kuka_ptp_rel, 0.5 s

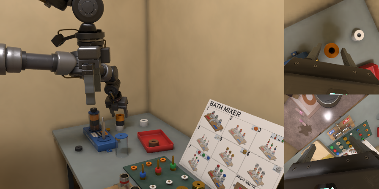R joints 144 -4 -139 90 -35 53 -173, 525 -50 427, 0 0 -100, 0 100 0, 110. L joints 82 20 114 55 41 5 85, 541 738 84, 12 44 -89, 96 -27 0, 64. Torso joints 845. Base. Camera 630 -770 623, 2 96 -27, 100 -3 -2

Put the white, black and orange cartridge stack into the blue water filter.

R: PTP_REL {A1 0.05, A2 0.15, A3 0.01, A4 0.20, A5 0.02, A6 -0.12, A7 0.00}
L: PTP_REL {A1 -5.65, A2 1.93, A3 3.59, A4 -6.64, A5 -3.45, A6 0.71, A7 3.19}
